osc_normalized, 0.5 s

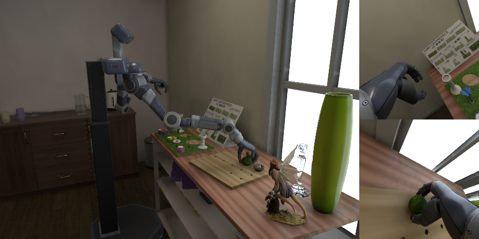R 624 -523 42, 0 0 -100, 94 -34 0, 52, tips 15 14 124, 24 80 125, 6 81 125, -10 40 65, -21 39 58. L 402 300 334, 34 -4 -94, -93 11 -34, 28, tips 15 -26 124, 23 -68 125, 6 -69 125, -10 -41 66, -21 -39 59. Base. Camera -204 -1652 638, 34 90 -25, 93 -36 -2

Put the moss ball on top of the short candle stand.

[-0.004, 0.021, 0.202, 0.000, 0.000, 0.000, 0.26, -0.004, 0.012, 0.000, -0.006, -0.014, -0.006, 0.002, -0.014, -0.004, 0.001, 0.002, -0.024, -0.002, 0.000, -0.014, 0.000, 0.000, 0.000, 0.000, 0.000, 0.000, 0.41, 0.000, 0.000, 0.000, 0.000, 0.000, 0.000, 0.000, 0.000, 0.000, 0.000, 0.000, 0.000, 0.000, 0.000, 0.000, 0.000, 0.000, 0.000]
